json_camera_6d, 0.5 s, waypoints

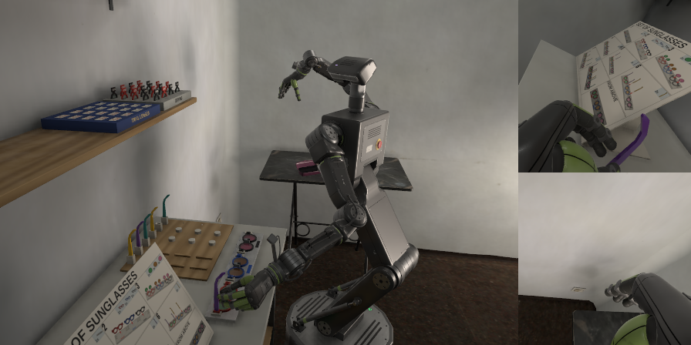R 154 -382 2016, -1 94 34, -77 -23 60, 96, tips 15 -12 123, 21 106 124, 4 106 125, -13 107 122, -28 104 102. L -99 344 1111, -94 28 17, 7 -35 94, 13, tips 15 -33 124, 24 -61 125, 6 -61 125, -10 -41 64, -22 -40 58. Base. Camera 782, 1 -94 -34
{"right": {"position": [0.154, -0.382, 2.016], "rotation": [-0.643, 0.255, -0.723, -0.766, -0.229, 0.601], "gripper": 0.096, "thumb": [0.015, -0.012, 0.123], "index": [0.021, 0.106, 0.124], "middle": [0.004, 0.106, 0.125], "ring": [-0.013, 0.107, 0.122], "little": [-0.028, 0.104, 0.102]}, "left": {"position": [-0.099, 0.344, 1.111], "rotation": [-0.322, -0.896, -0.307, 0.071, -0.346, 0.935], "gripper": 0.013, "thumb": [0.015, -0.033, 0.124], "index": [0.024, -0.061, 0.125], "middle": [0.006, -0.061, 0.125], "ring": [-0.010, -0.041, 0.064], "little": [-0.022, -0.040, 0.058]}, "base": [0.000, 0.000, 0.000]}

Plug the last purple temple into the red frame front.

{"right": {"position": [0.154, -0.382, 2.016], "rotation": [-0.642, 0.253, -0.723, -0.766, -0.229, 0.601], "gripper": 0.096, "thumb": [0.015, -0.012, 0.123], "index": [0.021, 0.106, 0.124], "middle": [0.004, 0.106, 0.125], "ring": [-0.013, 0.107, 0.122], "little": [-0.028, 0.104, 0.102]}, "left": {"position": [-0.092, 0.342, 1.110], "rotation": [-0.320, -0.897, -0.306, 0.071, -0.345, 0.936], "gripper": 0.013, "thumb": [0.015, -0.033, 0.124], "index": [0.024, -0.061, 0.125], "middle": [0.006, -0.061, 0.125], "ring": [-0.010, -0.040, 0.065], "little": [-0.022, -0.040, 0.058]}, "base": [0.000, 0.000, 0.000]}
